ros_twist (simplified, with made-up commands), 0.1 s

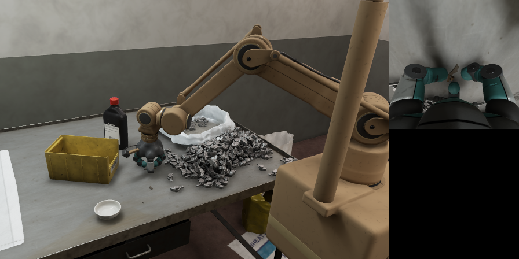R 547 430 10, 6 -3 -100, 94 -34 6, 28, tips 0 -24 109, 22 12 109, -21 12 110. Camera -459 860 680, 77 -47 -42, -50 -86 5

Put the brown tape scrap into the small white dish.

twist: {linear: {x: 0.000, y: 0.000, z: 0.000}, angular: {x: 0.00, y: 0.00, z: 0.00}}
gripper: {position: 0.024}
thumb: {thumb_x: 0.000, thumb_y: 0.025, thumb_z: 0.000}
index: {index_x: -0.024, index_y: -0.021, index_z: 0.007}
middle: {middle_x: 0.024, middle_y: -0.016, middle_z: 0.005}
